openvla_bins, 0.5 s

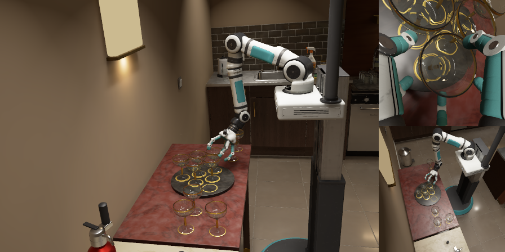R 155 152 1942, -57 82 -1, -19 -12 97, 114, tips 0 -67 147, 57 -18 146, 39 54 147, -36 49 147, -57 -19 147. Camera 954, -8 -93 -35

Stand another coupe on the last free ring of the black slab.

133 115 124 128 128 128 181 128 131 128 128 127 128 126 124 128 128 128 128 128 128 128
